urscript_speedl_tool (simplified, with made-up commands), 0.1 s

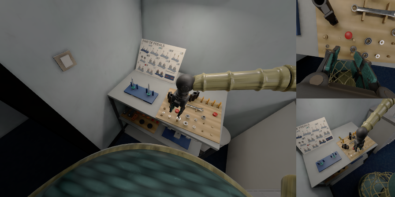R 178 582 392, 1 100 0, 80 0 -60, 43. Camera 683, 0 76 64, 100 0 0

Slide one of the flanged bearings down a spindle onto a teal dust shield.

speedl(in_tool([-0.015, 0.072, 0.115, 0.00, 0.00, 0.00]), a=5)
rq_move(157)
